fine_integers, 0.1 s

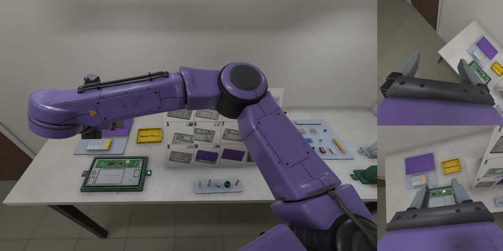R 550 21 236, 58 -26 -77, -42 -91 -1, 56. L 460 411 352, 62 16 -77, 24 -97 0, 94. Base. Head -26 46. Camera 123 -34 600, 63 -30 -72, -43 -90 0
54977,2067,23608,27670,-6087,9988,5575,46050,41117,35219,-28550,-3523,-10325,9400,0,0,0,-4491,7991

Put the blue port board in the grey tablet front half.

52669,-3224,26509,27734,-6229,9739,5575,46030,41038,35254,-28537,-3519,-10324,9400,-8,0,-1,-4485,7989
